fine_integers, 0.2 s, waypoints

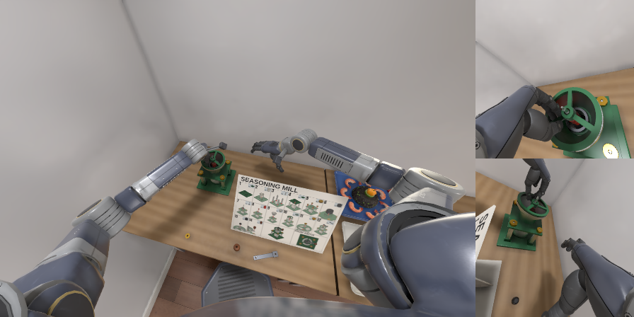R 525 -219 223, -1 0 -100, 81 59 -1, 96, tips 15 -36 106, 21 129 107, 4 131 108, -13 131 105, -31 125 83. L 601 55 200, 3 -7 -100, -99 -10 -2, 5, tips 15 -36 124, 24 -56 125, 7 -56 125, -10 -43 56, -22 -42 51. Base. Camera 109 -14 816, 61 -10 -79, -17 -99 0
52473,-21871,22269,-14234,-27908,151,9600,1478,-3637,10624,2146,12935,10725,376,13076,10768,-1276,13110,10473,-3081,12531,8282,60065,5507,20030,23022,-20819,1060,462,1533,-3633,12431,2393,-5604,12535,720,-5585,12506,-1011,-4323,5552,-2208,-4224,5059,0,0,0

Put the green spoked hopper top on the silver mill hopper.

52465,-21881,22272,-14237,-27914,173,9600,1457,-3655,10655,2133,12895,10788,381,13079,10761,-1270,13122,10464,-3075,12535,8275,60080,5501,20078,23022,-20815,1074,0,1533,-4233,12231,2293,-5304,12435,620,-5285,12406,-1024,-4351,5538,-2171,-4223,5053,7,1,-1
